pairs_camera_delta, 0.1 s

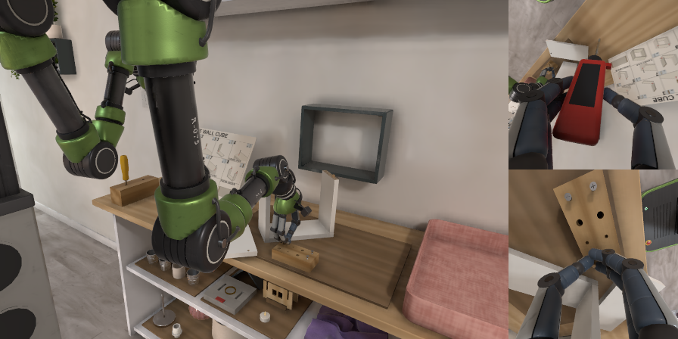R 94 201 928, -1 95 31, -74 20 -64, 0, tips 0 -8 144, 12 2 144, -12 8 147. L -288 -190 1042, 45 84 30, -20 -23 95, 35, tips 0 19 141, 12 -33 148, -12 -32 148. Base. Camera 1314, 1 -95 -30

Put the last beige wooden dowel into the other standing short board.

R: position x=+0 y=-16 z=-5 grip=+1 thumb thumb_x=+0 thumb_y=+8 thumb_z=-3 index index_x=+0 index_y=-2 index_z=-1 middle middle_x=+0 middle_y=-11 middle_z=-5 | L: position x=+0 y=-1 z=-1 grip=-15 thumb thumb_x=+0 thumb_y=-33 thumb_z=-20 index index_x=+0 index_y=+35 index_z=-11 middle middle_x=+0 middle_y=+33 middle_z=-10 | base forward=+0 left=+0 turn_left=+0.0
